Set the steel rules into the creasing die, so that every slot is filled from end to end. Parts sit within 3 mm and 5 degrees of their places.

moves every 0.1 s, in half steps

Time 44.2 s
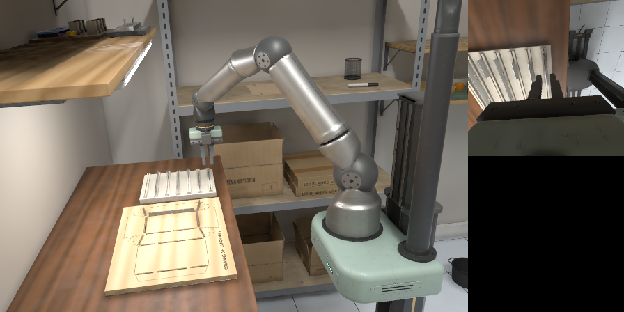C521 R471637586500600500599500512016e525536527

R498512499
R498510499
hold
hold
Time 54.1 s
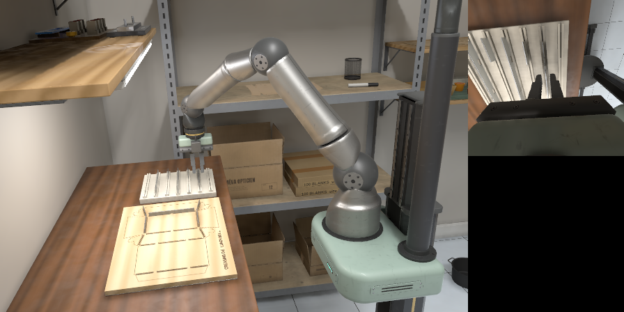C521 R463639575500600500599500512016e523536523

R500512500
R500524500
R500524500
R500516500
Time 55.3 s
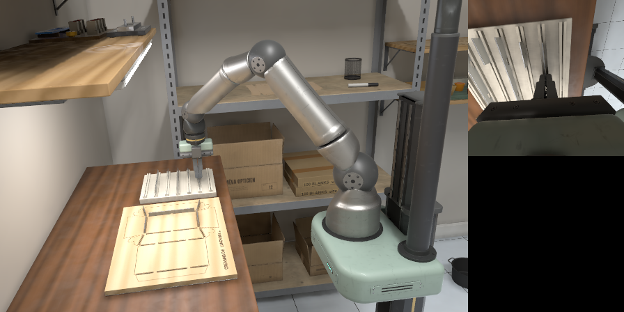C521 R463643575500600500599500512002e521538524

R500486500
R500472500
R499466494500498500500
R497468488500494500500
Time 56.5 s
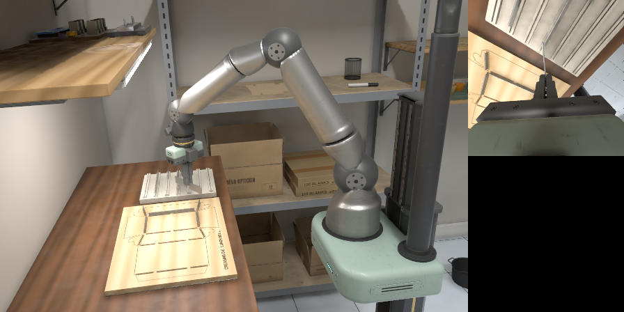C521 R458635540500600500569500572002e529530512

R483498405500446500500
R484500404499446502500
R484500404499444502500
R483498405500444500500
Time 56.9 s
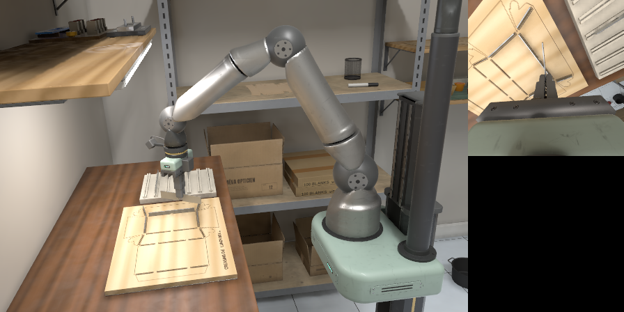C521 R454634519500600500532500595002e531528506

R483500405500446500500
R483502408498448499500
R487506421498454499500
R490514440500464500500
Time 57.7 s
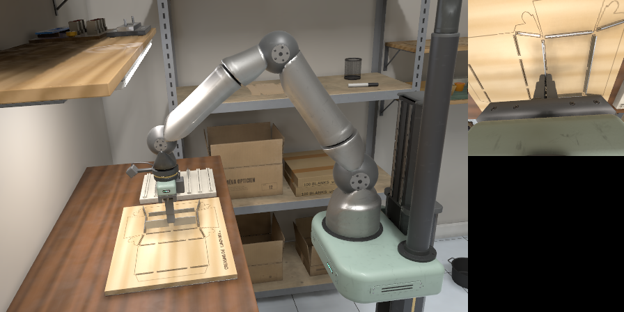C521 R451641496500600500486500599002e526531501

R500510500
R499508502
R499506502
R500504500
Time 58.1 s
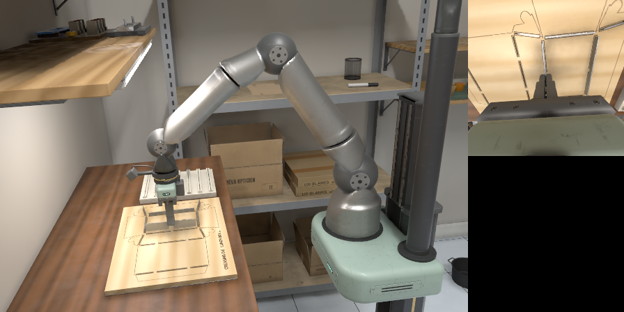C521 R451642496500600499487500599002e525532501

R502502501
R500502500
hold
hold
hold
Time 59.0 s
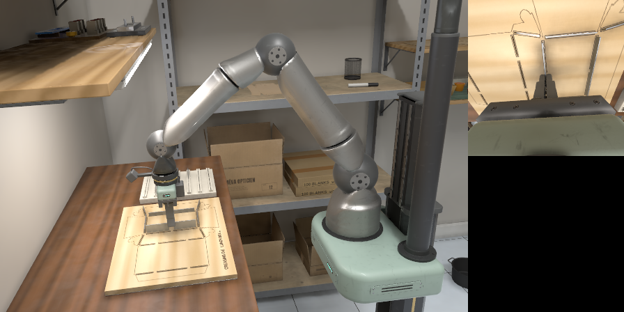C521 R451643496500600500486500599002e524532501

R500506500
R500510500
R500510500
R500510500
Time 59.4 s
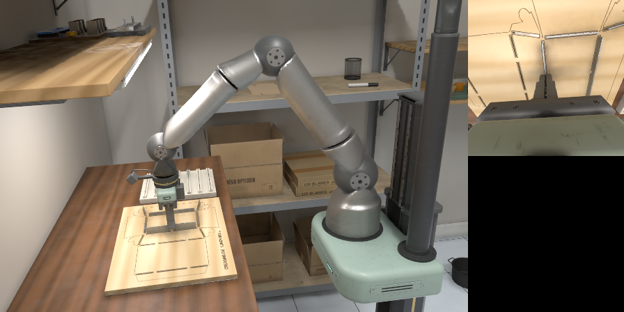C521 R451645496500600500486500599002e523533501

R500512500
R500512500
hold
hold
hold
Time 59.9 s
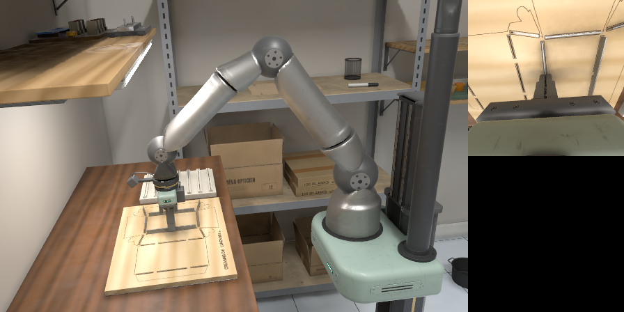C521 R451647496500600500486500599002e522533501

R500500500500500500514
hold
hold
hold
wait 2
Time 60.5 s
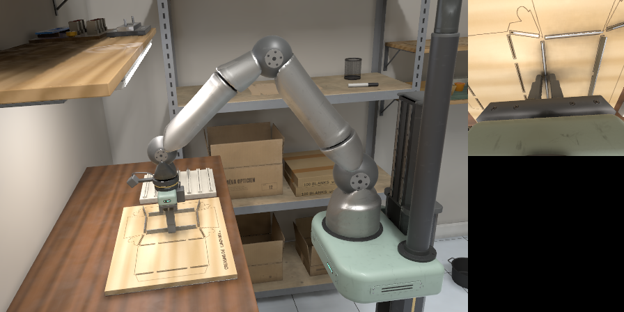C521 R451647496500600500486500599016e522533501

R500480500
R502460501
R501454506500502500500
R500458513498506499500
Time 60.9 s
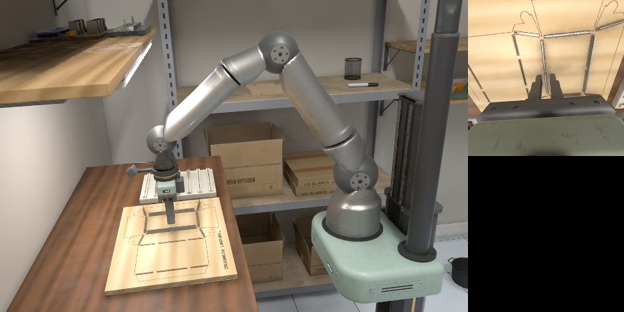C521 R451639496500600500487500599016e525531501

R501466533500518500500
R503478557500528500500
R502490581500540500500
R504496600500550500500
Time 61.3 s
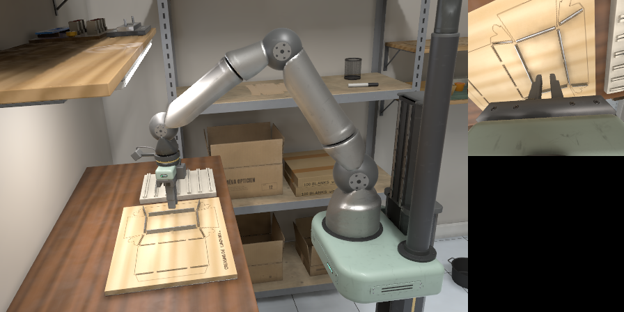C521 R451635511500600500512500599016e528530504

R505500608500554500500
R504500610500556500500
R504500610500556500500
R506500609500556500500
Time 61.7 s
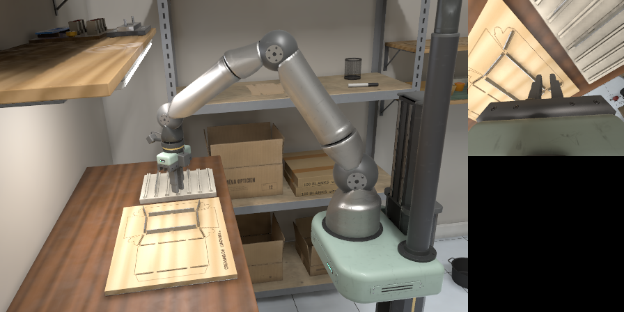C521 R452635535500600499553501585016e527531510

R506502609501554498500
R504500610503554500500
R504500610502554501500
R505500608500554500500
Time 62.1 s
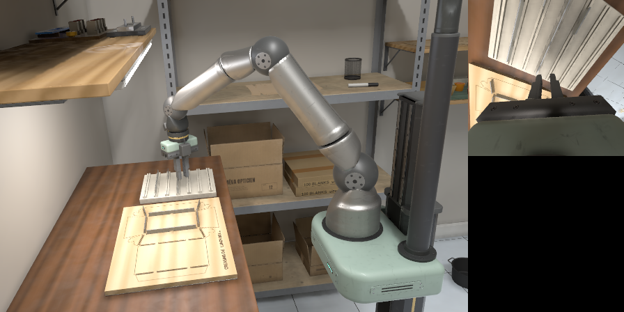C521 R452635560500600500583500555016e522535517

R505502608500556500500
R504502605502554501500
R503500590502544501500
R503502570500534500500
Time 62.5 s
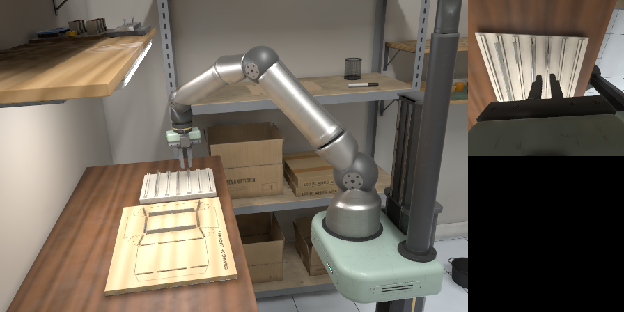C521 R453635581500600500598500521016e517542526

R503504547500524500500
R501506528500514500500
R500510513502506501500
R499514504
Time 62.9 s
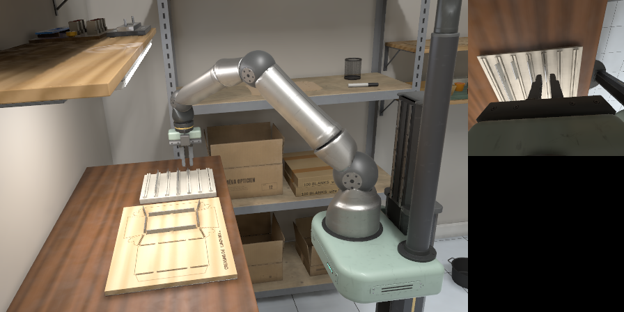C521 R453637587500600500599500512016e515545529

R498512499
R500510497
R501506498
hold
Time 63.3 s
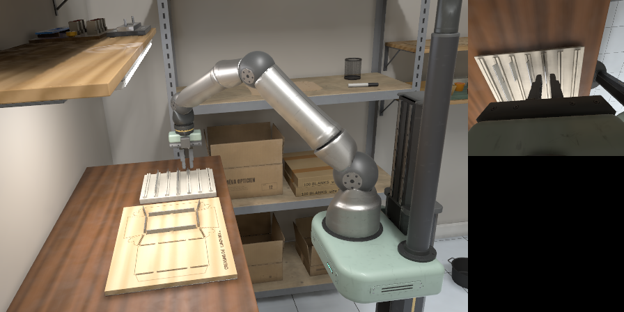C521 R453639586499600500599501512016e515546529

hold
R499514502
R499526502
R499524502
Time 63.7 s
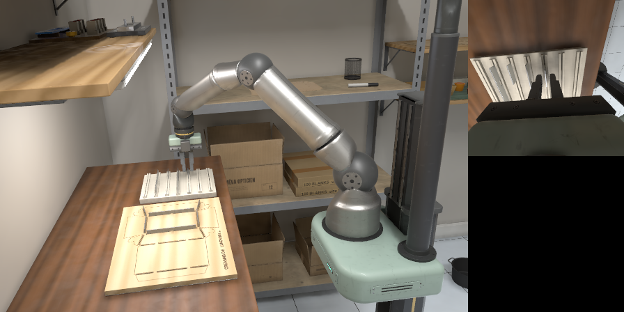C521 R453642587500600500599500512016e514547530

R500514500
hold
hold
R500500500500500500484
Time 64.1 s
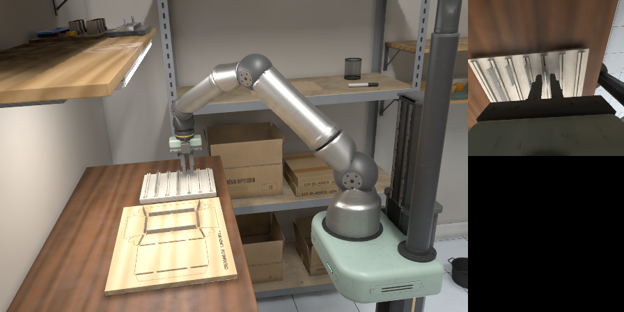C521 R453643587499600500599501512016e513547530

hold
hold
hold
hold
hold
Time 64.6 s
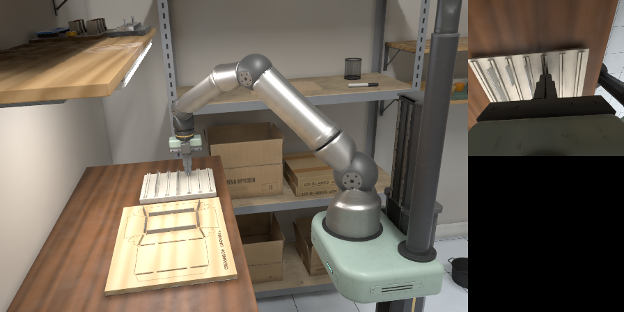C521 R453644587499600500599501512001e513547530

R500486500
R500470500
R501464496
R502468487
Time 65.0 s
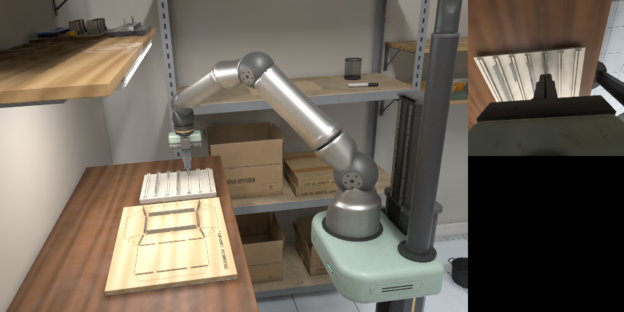C521 R453638586499600500599501512001e515545529

R505476469498498499500
R508484449500496500500
R514492423501494498500e529462461
R517496406501494498500
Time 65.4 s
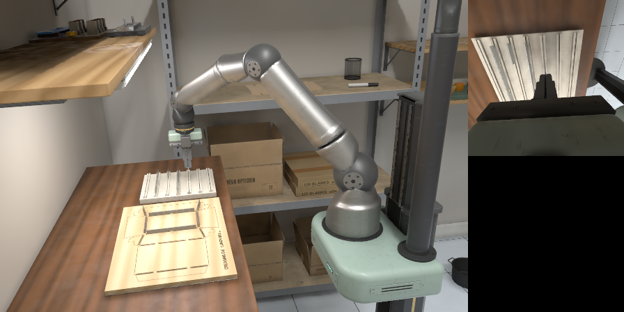C521 R455635575500600500599500515001e519539523

R519500400500494500500
R519500397498494499500
R519500400498492499500
R519500400500492500500
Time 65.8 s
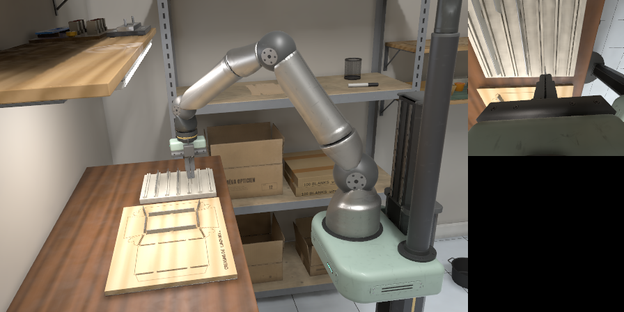C521 R460635553500600500598500520001e527531512

R518500399500494500500
R518498399498494499500
R519500400498494499500
R519500400500494500500
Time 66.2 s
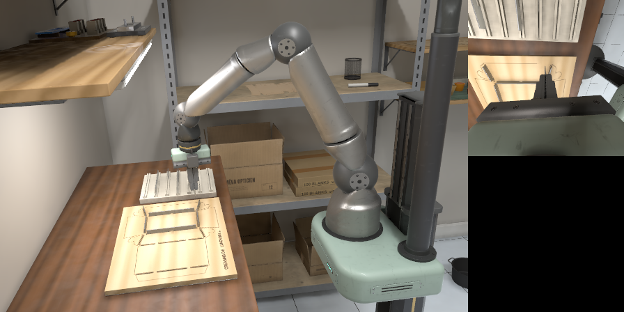C521 R464635530500600500597500524001e535526504

R518500399500492500500
R518500399500492500500
R518500399500494500500
R518500401498494499500
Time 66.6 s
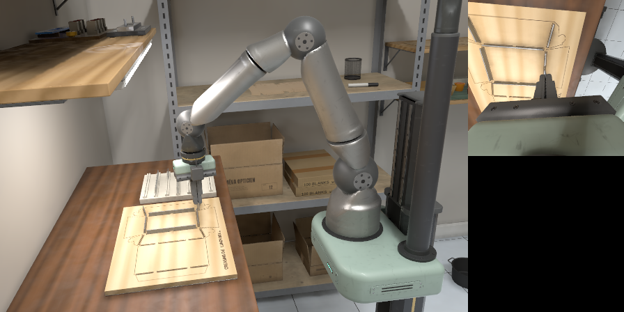C521 R469635508500600501595500530001e541523497

R516506417498494499500
R512516437
R506524458500496500500
R505528474
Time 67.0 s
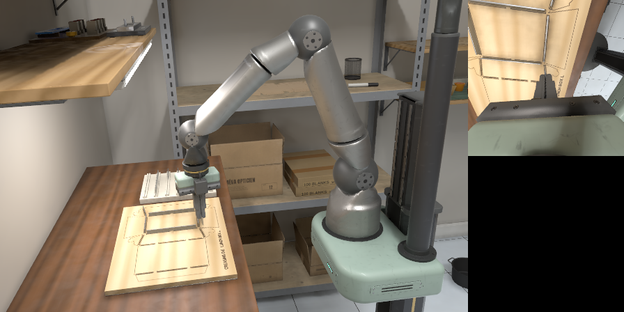C521 R472638493500600500594500533001e542523493

R502522487
R500514497
R500510500
R500508500
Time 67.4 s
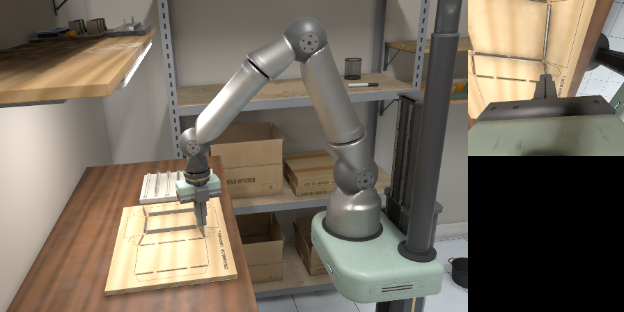C521 R472642491500600500594500534001e540524493

R500506500
R500504503
hold
R500502500
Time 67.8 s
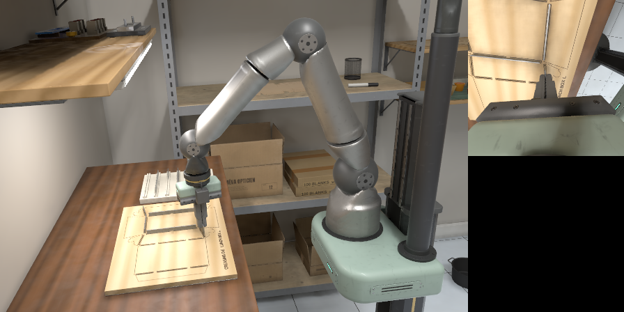C521 R472643492500600500594500534001e540524493

hold
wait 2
R500500500
R500502500499500502500
R501504498
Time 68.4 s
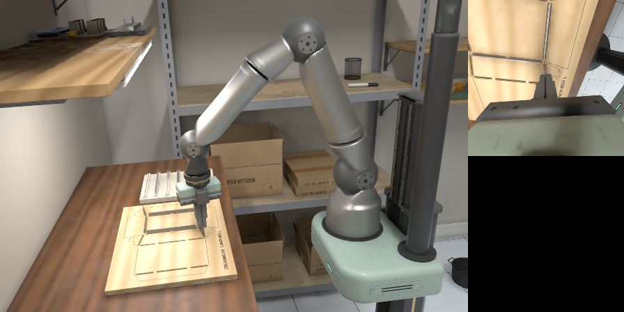C521 R472643491500600500594500534001e540524493

R501504498
R498506499
R500510500
R500510500
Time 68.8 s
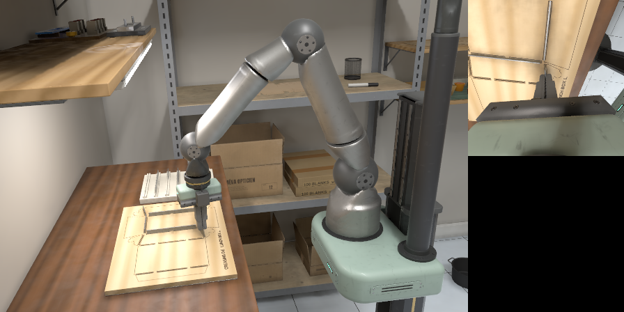C521 R472645491500600500594501534001e539524492

R500510500
R500512500
R500512500
R500508500
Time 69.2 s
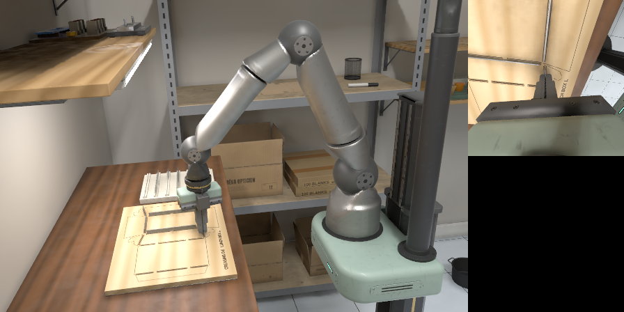C521 R472647491500600500594501534001e537525492

hold
hold
R500500500500500500515
hold
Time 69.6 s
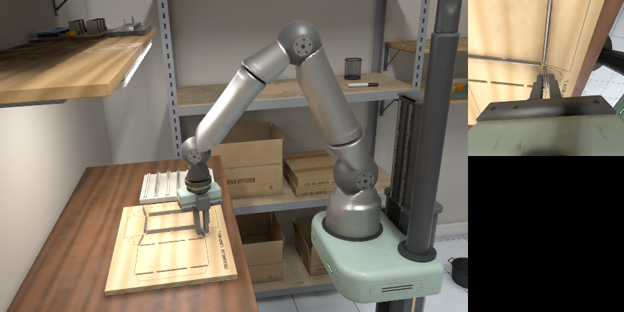C521 R472647491499600500594501534016e537525492

hold
hold
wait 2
R500480500
R500460500
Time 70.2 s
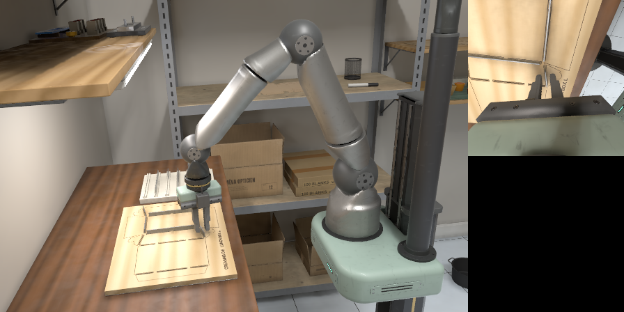C521 R472644491499600500594501534016e538525492

R498454506
R495458514
R489466532500502500500
R482476551500504500500
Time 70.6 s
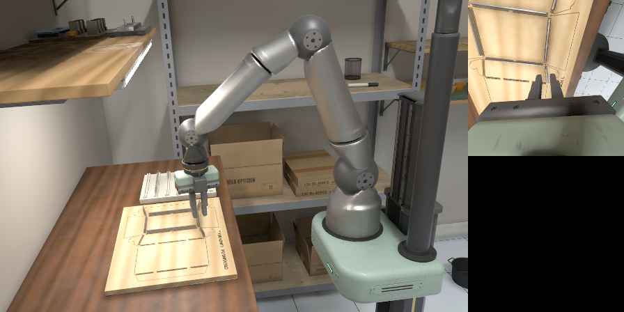C521 R470636496499600500595501533016e543523494

R471490576500506500500
R464498595500506500500
R462500601500506500500
R462500601501508498500
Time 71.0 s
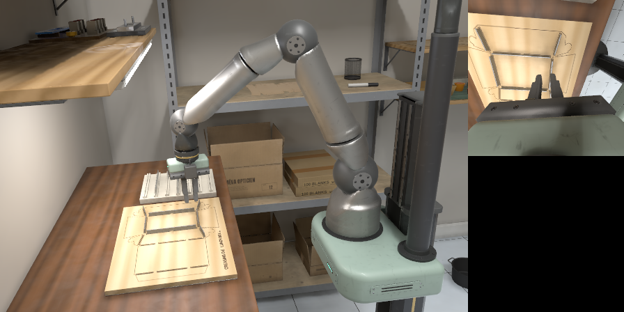C521 R462635517500600500596501528016e537525499

R461500603500508500500
R461500603500506500500
R464500603502506501500
R462502601502508501500
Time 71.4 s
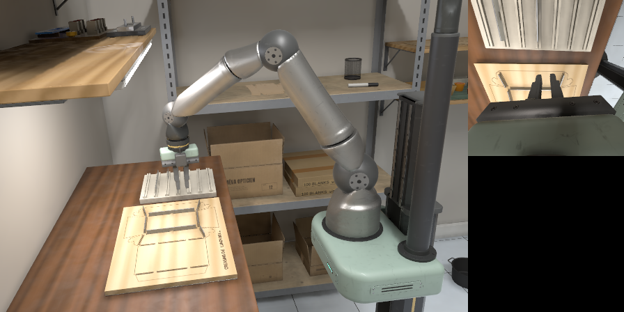C521 R453635540500600500597500523016e526531506

R462500601500508500500
R461500603500506500500
R464500603502506501500
R462502601502508501500
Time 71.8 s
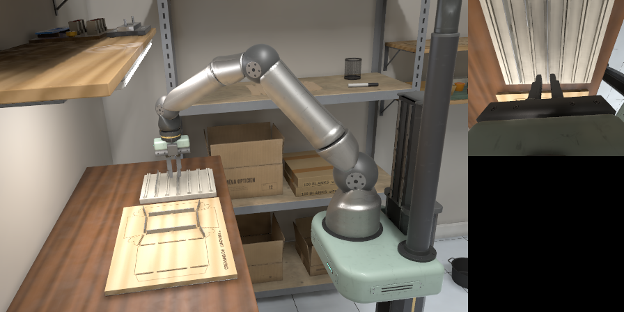C521 R445635563500600500598500518016e516540516

R462500601500508500500
R464502600500506500500
R470502585500504500500
R474502565502504501500
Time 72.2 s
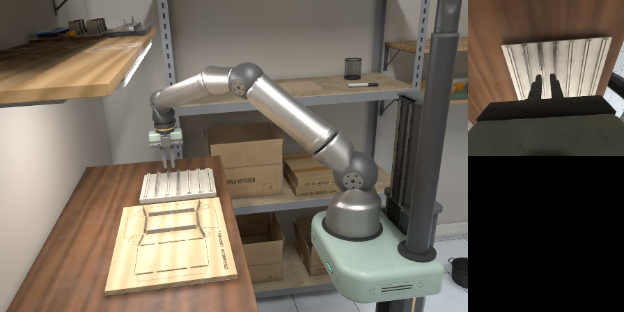C521 R437635582501600500599499513016e508553529

R482504544502504501500
R491506526
R496510512
R498514503
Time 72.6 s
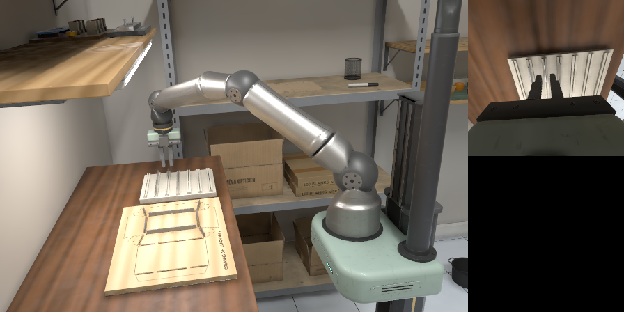C521 R435637588500600500599500512016e505559534

R500512500
R501510498
R500506500
hold
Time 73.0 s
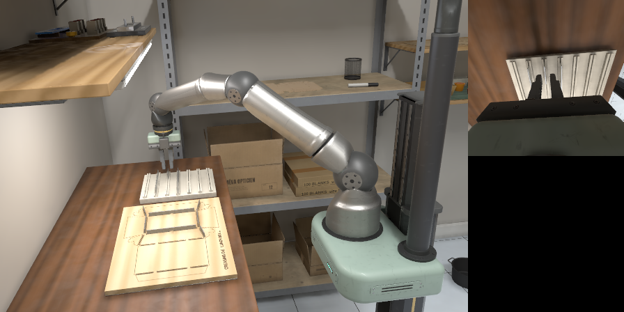C521 R435639588500600500599500512016e505559534

hold
hold
R498512499
R497524500
R497524500
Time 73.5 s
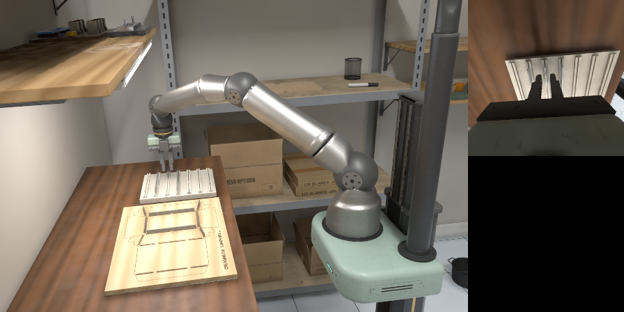C521 R435641588500600500599500512016e504560534

R500516500
hold
hold
R500500500500500500484
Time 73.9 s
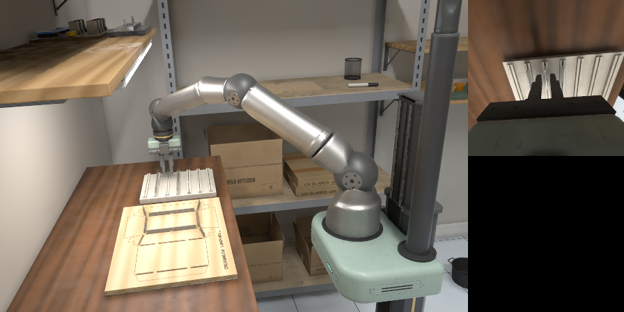C521 R435643587500600500599500512016e503561534

hold
hold
hold
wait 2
R500484500
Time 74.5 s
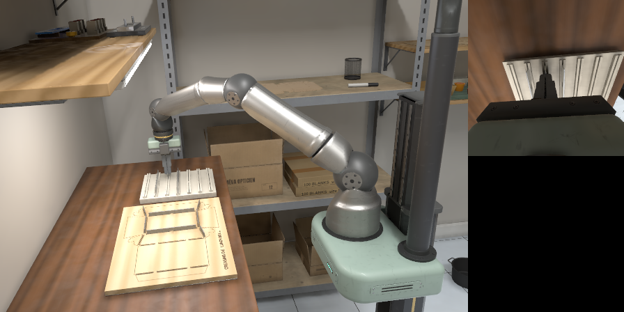C521 R435643587500600500599500512001e503561534

R500470500
R499466494
R498470486
R498476466500502500500
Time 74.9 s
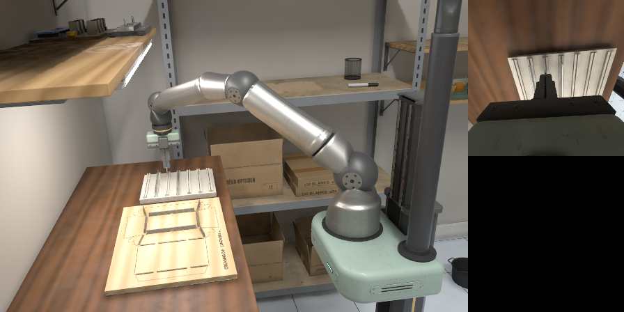C521 R434637586500600500599500512001e505558533

R498484446500504500500
R495492419500504500500
R494498401500504500500
R495498392500506500500
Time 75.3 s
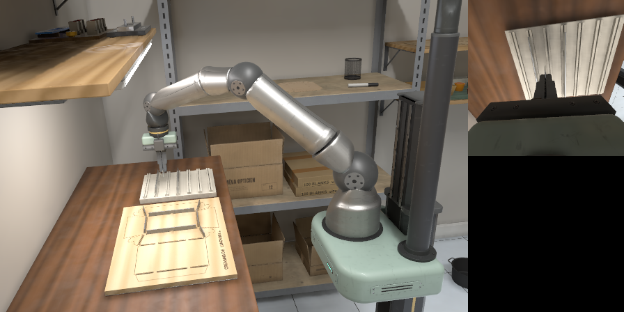C521 R434635569500600500600500509001e507551522

R495498392500506500500
R495500392500506500500
R495500392498506499500
R495500392498506499500
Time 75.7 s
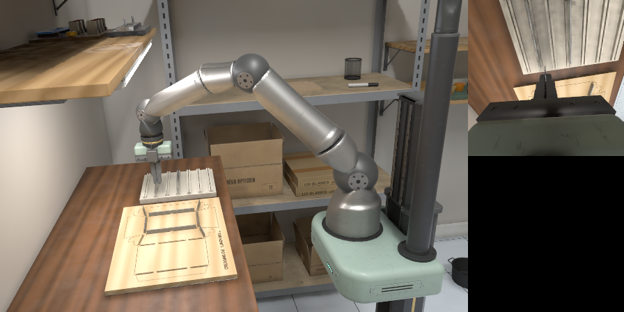C521 R433635545500600500600500504001e510544509

R494500394500506500500
R495500392500504500500
R495498392500504500500
R495500392500506500500
